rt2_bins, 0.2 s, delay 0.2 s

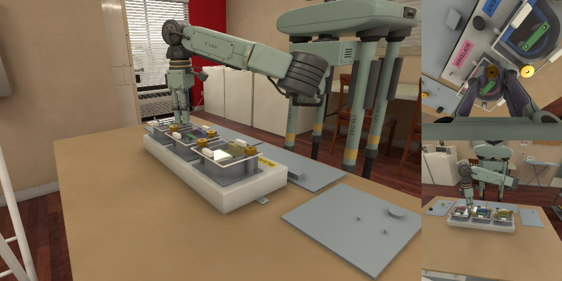R 692 -145 122, 0 0 -100, 84 55 0, 24. Base. Camera 1073 500 309, -56 -75 -34, -79 61 -3

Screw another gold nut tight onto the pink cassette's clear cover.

0 128 128 128 129 128 208 172 128 128 128
